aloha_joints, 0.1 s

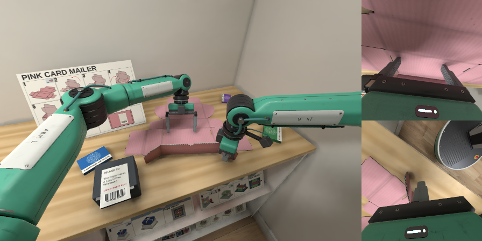R joints 104 39 -106 120 -83 78 12, 473 -134 41, -1 0 -100, -92 39 1, 0. L joints 90 10 -98 57 118 -101 54, 633 35 18, -49 -5 -87, 10 -99 0, 110. Torso joints 547. Base. Camera 138 5 488, 77 5 -64, 7 -100 0
[1.569, 0.176, -1.710, 1.001, 2.055, -1.763, 0.936, 1.00, 1.821, 0.681, -1.850, 2.099, -1.454, 1.370, 0.211, 0.00, 0.547, 0.000, 0.000, 0.000]

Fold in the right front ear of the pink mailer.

[1.555, 0.181, -1.713, 1.010, 2.052, -1.747, 0.930, 1.00, 1.797, 0.717, -1.864, 2.042, -1.470, 1.352, 0.296, 0.00, 0.546, 0.000, 0.000, 0.001]
